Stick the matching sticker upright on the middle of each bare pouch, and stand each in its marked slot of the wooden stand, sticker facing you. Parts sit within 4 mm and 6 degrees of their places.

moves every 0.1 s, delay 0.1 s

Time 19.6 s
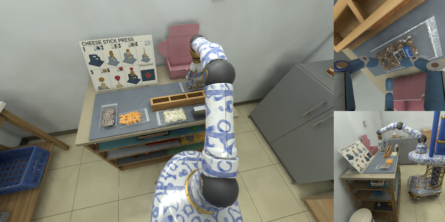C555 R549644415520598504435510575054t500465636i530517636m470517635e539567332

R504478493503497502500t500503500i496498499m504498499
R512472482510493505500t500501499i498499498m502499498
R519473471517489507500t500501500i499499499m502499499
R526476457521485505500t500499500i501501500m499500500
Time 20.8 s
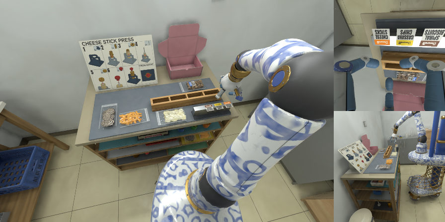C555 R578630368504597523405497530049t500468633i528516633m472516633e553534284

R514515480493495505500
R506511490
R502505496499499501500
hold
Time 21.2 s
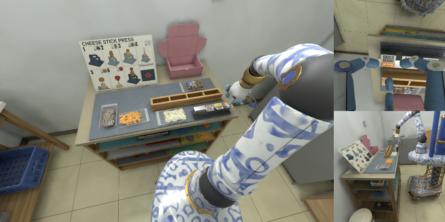C555 R583635360497599514403493524049t500468633i528516633m472516633e556534285

hold
R500505502e506503502
R500510504499501500500
R500512504
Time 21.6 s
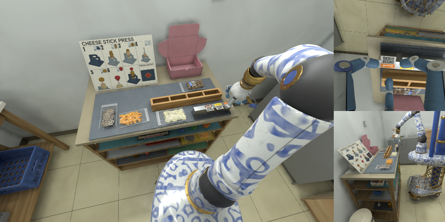C555 R583636361496599514403493523049t500468633i528516633m472516633e558535286

R499510503
R500509501
R501507500
R500506500
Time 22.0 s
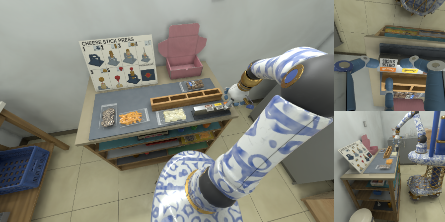C555 R583640362496599513403493524049t500468633i528516633m472516633e559536288

R500504500
R500502500
hold
hold
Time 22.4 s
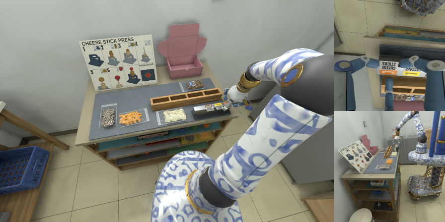C555 R583642362496599513403493524049t500468633i528516633m472516633e560537289

Rt500502500i497499500m502499500
Rt500504500i495498500m504498500
hold
Ri497498500m504498500
hold
Rt500503500i499499500
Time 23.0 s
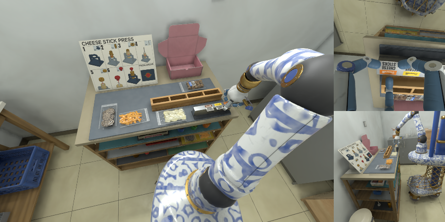C555 R583642362496599513403493524040t500471633i524514633m476514633e560537288

Rt500503499
Rt500503499
hold
Rt500503499
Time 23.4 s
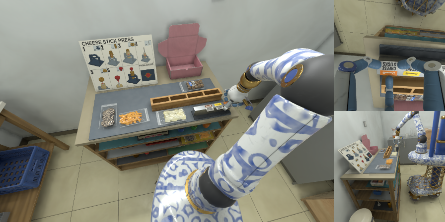C555 R583642362496599513403493524038t500473633i524514633m477513633e560537288

hold
R499498500t500502499i499498499
R495490499500502500500i498498499
R487482498501503500500
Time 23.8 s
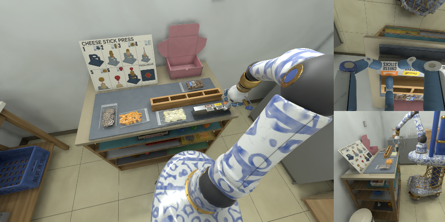C555 R582640362496599514403493525038t500474633i524515633m477513633e559536288

R471478497502507499500
R456478496504511499500i498497498
R444482494507515499500t500501499i497497498
R438487492510517501500i497496498
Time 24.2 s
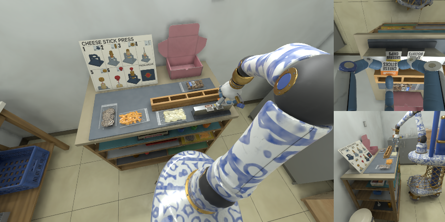C555 R566632360501598520408493538038t500474633i524514633m477513633e546531278

R435492492511519504500
R434494493511521507500
R434496493510522511500
R435497493507522514500
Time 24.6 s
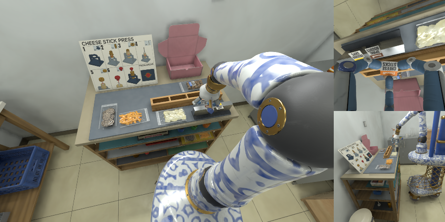C555 R539629357501594534424479561038t500473633i524514633m477513633e535529265

R435498494503522517500
R435499495500522518500i497496498
R435500495497522517500
R434501495495522517500t500503499
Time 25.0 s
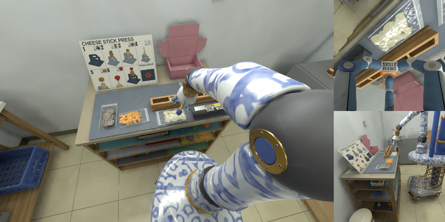C555 R511628355491593537454464581038t500473633i524514633m477513633e531529263

R434503496492523514500
R434504496488522511500
R433505497485522506500t500503498
R432507497483522501500i496496498
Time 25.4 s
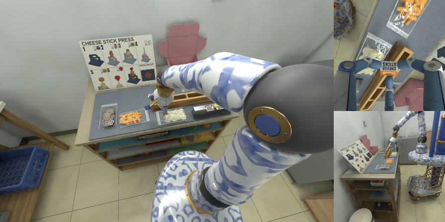C555 R484629352488596525488474596038t500473633i523514633m477513633e534531279

R432512497483521497500
R436516497485519494500
R444522496489516494500
R456525496493512495500
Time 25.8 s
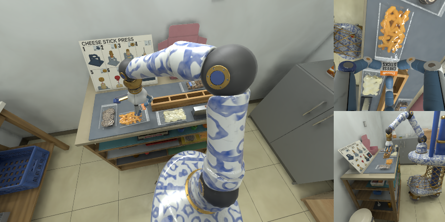C555 R461635350498600506511494599038t500473632i523514633m477513633e527539301

R473524497497508498500
R487520499499504500500
R496511500t500504499
R499504500
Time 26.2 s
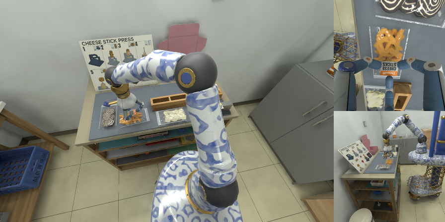C555 R451645349503600501521499598038t500473633i523514633m477513633e514549311

hold
R501499500500500500500
Ri496495497
R500500500t500503498
hold
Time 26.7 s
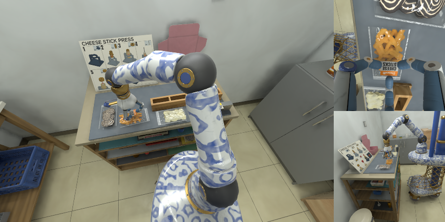C555 R451645349502600501521499598038t500474633i523514633m477513633e514549311

R500505498
R500509497500500499500
R499511497
R499509498501500499500
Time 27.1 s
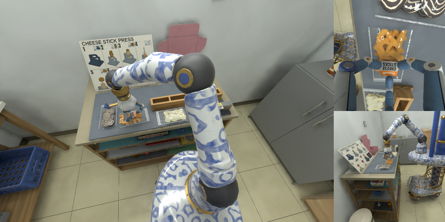C555 R451648348503600501521499598038t500473633i523514632m477513633e513550312

R500507499t500504498
R500506499
R501506500i495494498
R501504500
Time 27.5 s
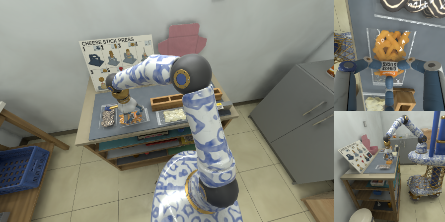C555 R451651348504600502521498598038t500473633i523514633m477513633e512551312

hold
hold
Rt500503497i496495497m499500499
Rt500497499i502498499m494503501
Rt500495500i504499501m493504502
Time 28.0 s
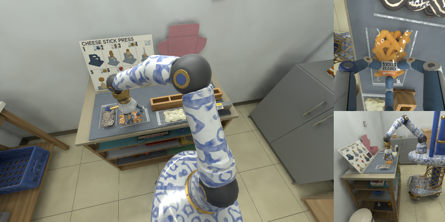C555 R451651348504600502521498598038t500473632i523514633m477513633e512551313

Rt500494501i505500502
Rt500494502i506502503m497502502
Rt500496502i506503503
Rt500498502i506503503
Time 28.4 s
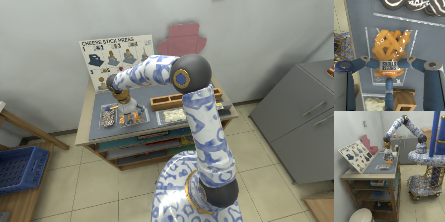C555 R451651348504600502521498598049t500467633i527513634m470517635e512551313

Ri506503502
Ri505503502
Ri503503501
Rt500499501
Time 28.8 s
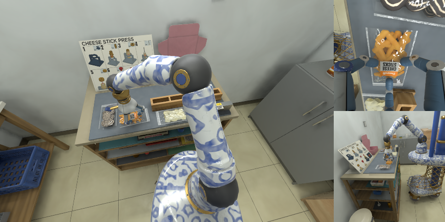C555 R451651348504600502521498598054t500466635i532516636m470517636e512551313

R500499501i500502500
R500498501t500499501
R497495500499502503500t500499501i499501500
R494491498497505507500i498499499
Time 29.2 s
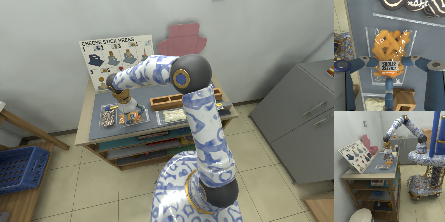C555 R450650348502600501522498598055t500465636i532518636m470517636e513551312

R491491497496505511500t500501500
R487493496496502513500i498499499
R487497496496500513500
R489500497497500510500
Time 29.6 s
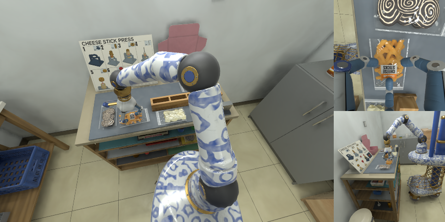C555 R445647347486599496526508596053t500466636i530518635m470517636e518549313

R493504498498500506500
R496506499499500503500
R498505499
hold
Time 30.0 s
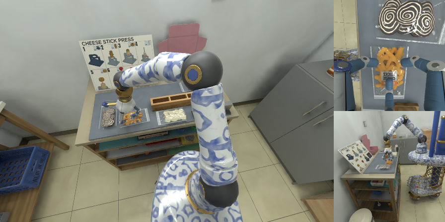C555 R443649346480598494525511596053t500466636i530518635m470517635e519550314

R500498500
R500493500
R500488500e505497499
R500485500
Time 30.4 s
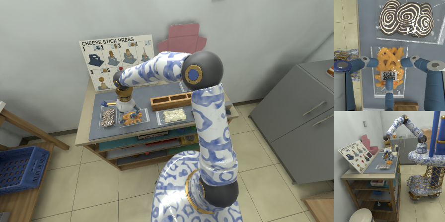C555 R443647346480598494525511596053t500466636i530518635m470517636e519550314

R500489500
R500495500
hold
hold
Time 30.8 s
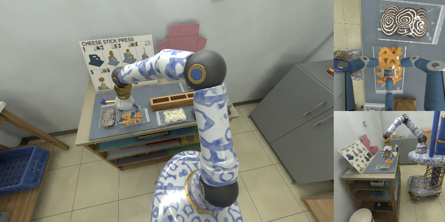C555 R443643346480598494525511596053t500466636i530518635m470517636e520549313

R504490500501499500500i499499499m501499499
R511481501502497500500t500501499i498499500m501499500
R525475501505494500500t500502500i496498499m504498499
R538477503509490501500t500501498i499500500m500501500
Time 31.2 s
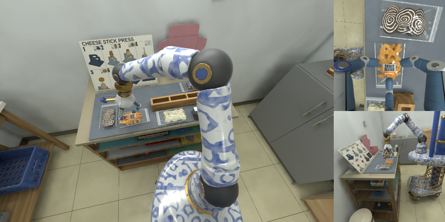C555 R446638346480598496522509597051t500466635i529517635m471517635e522547311

R550480503515486500500t500501500i497498499m503499499
R558485503519484499500
R561489503520482497500t500500499i501500498m500500498
R563492503521480494500t500501499i500500499m500499499
